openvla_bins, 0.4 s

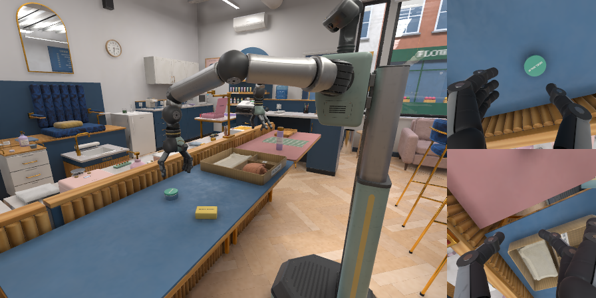R 230 -147 1470, 0 96 27, 61 21 -76, 59, tips 0 -39 145, 23 102 129, 0 37 146, -23 103 129. L -201 90 910, 1 97 25, -80 16 -58, 83, tips 0 53 145, 23 -48 146, 0 -48 146, -23 -48 146. Base. Camera 437, 0 -96 -27

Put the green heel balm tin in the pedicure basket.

128 128 128 128 128 128 121 128 128 128 128 128 128 128 128 128 128 128 128 120 144 114 127 126 127 162 128 127 128 128 126 128 128 126 128 128 128 128 128 128 128
